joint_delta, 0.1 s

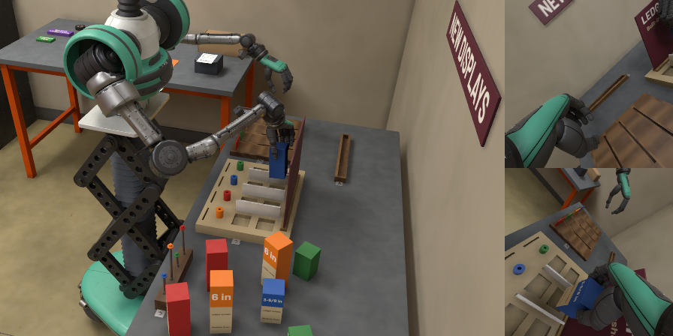R joints 43 18 -46 94 56 -80 -44, 465 21 965, 18 -10 -98, 0 100 -10, 47, tips 15 15 124, 21 77 125, 4 77 125, -12 76 122, -28 73 109. L joints -36 49 36 116 72 -46 -18, 398 438 981, 24 -5 -97, -95 20 -24, 28, tips 15 -25 124, 21 -68 125, 4 -68 125, -12 -69 122, -28 -71 110. Torso joints 359. Base. Camera 638 -1320 1804, -15 82 -56, 98 22 5

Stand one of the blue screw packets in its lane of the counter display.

R472495483465483550471485t500522496i500488498m500494499r500497499l500500500 L500499500500500500500499t501500500i500500500m500500500r500500500l500500500 B500500500
